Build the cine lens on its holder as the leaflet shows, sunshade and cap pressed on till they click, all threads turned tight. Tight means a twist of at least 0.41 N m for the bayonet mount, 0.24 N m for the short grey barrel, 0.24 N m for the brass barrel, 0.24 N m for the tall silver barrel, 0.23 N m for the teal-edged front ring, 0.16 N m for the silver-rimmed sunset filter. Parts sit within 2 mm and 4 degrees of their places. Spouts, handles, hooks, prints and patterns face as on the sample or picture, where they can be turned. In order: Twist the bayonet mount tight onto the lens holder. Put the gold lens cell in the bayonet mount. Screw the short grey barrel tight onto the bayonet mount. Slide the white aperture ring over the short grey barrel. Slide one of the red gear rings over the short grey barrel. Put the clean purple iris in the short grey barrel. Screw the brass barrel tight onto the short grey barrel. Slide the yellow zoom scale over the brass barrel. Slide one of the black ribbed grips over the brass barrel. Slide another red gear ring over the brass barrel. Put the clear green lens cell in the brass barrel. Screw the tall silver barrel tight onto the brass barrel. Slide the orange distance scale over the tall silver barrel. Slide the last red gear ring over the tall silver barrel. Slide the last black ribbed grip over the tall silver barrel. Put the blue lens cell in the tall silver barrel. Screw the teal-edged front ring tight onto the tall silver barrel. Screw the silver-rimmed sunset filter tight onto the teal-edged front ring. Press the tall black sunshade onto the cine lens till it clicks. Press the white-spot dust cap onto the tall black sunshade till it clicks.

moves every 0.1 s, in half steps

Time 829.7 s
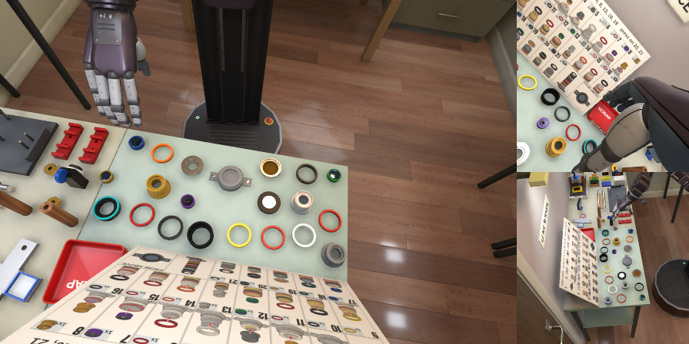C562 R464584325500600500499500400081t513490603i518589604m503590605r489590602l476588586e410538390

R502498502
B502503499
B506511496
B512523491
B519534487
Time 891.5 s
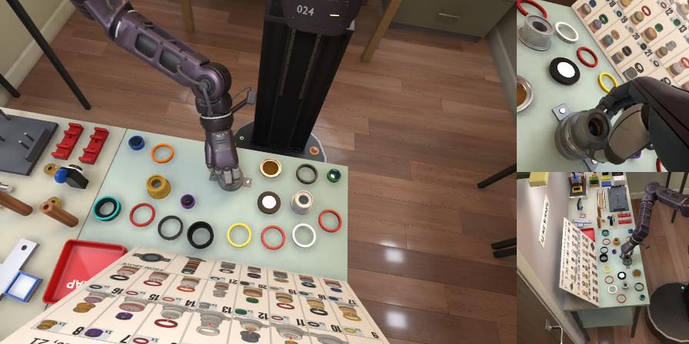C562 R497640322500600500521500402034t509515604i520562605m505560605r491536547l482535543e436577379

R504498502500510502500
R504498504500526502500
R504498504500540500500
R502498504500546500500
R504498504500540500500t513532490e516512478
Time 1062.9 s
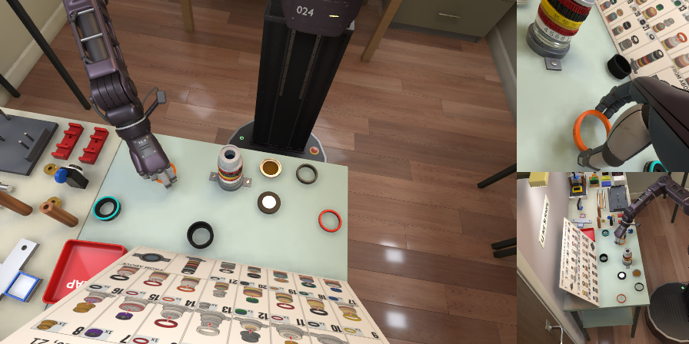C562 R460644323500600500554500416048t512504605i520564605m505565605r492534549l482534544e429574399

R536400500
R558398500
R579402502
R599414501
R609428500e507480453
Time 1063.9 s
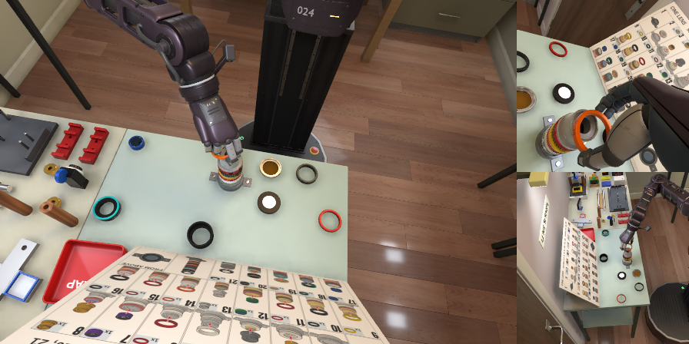C562 R496617323499600500554501416048t512504605i520564605m505565605r492535549l482534544e433568385

hold
R504502502
hold
hold
R506500497
R507504493
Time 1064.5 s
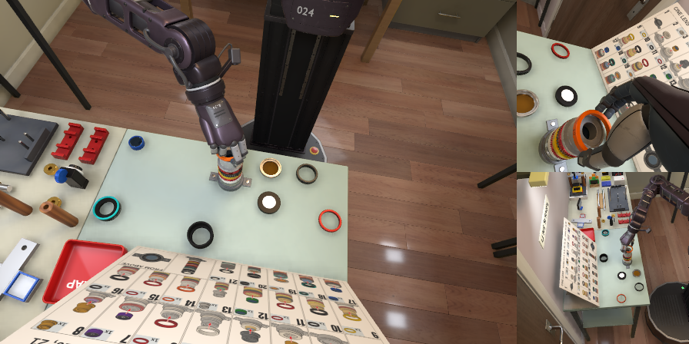C562 R498618323500600500554500416048t512504605i520564605m505565605r492535549l482534544e433568384

R507508493
R504512498
R502518500
R502522502
R502526502
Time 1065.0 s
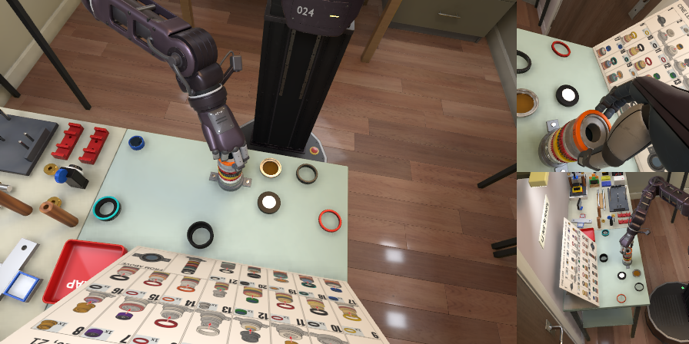C562 R498621322500600500554500416048t512504605i520564605m505565605r492535549l482534544e434570383

R502526502
R502522500
R502516500
R502508500
hold
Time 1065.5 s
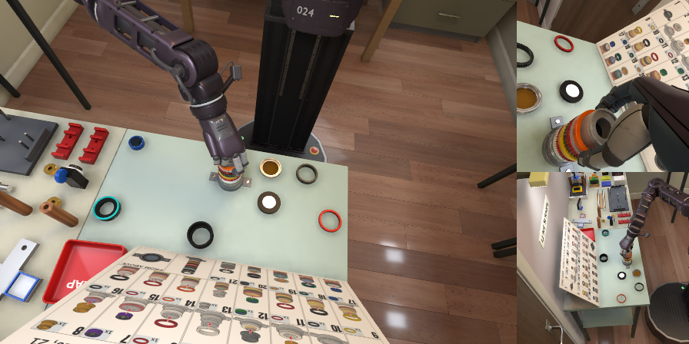C562 R498626322500600500554500416048t512504605i520564605m505565605r492535549l482534544e434572383

R502500502
hold
Rt502508500l500500499
hold
Rt501506500i499496499
R502498502t500502500i500498500m500499500l500500501
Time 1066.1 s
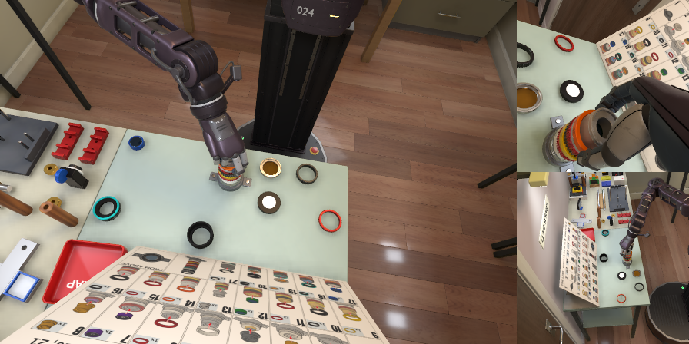C562 R498626322500600500554500416049t513503604i520564605m505565605r492535549l482534544e434572383

R500496504t499499500i500501500m500501500l500500501
R498494504t499497500i500503500m500504500
R498492504t500495500i500505500m500505500
R498486504i500513500m500511500r500500502l501499502
R500478504t500501500m500508500l501499503
